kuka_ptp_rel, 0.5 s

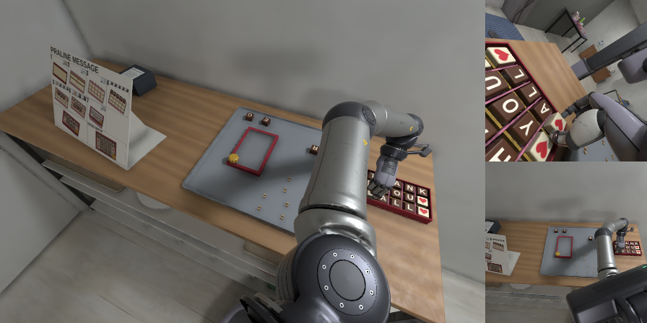R joints 98 62 -62 58 43 -96 139, 68 -577 841, 7 7 -100, -36 93 4, 16, tips 12 19 105, 13 58 106, 6 37 57, -9 35 51. Torso joints 761. Base. Head -46 52. Camera 102 -58 1427, 43 -44 -78, -72 -70 0

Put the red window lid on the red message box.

PTP_REL {A1 3.80, A2 -2.20, A3 -6.84, A4 2.41, A5 0.85, A6 -2.64, A7 -2.23}
GRIP(27.9)
SET_thumb({thumb_x -0.1, thumb_y -6.5, thumb_z 0.2})
SET_index({index_x -0.1, index_y 8.3, index_z 0.1})
SET_middle({middle_x 0.0, middle_y 0.0, middle_z 3.7})
SET_ring({ring_x 0.0, ring_y -0.5, ring_z 3.9})
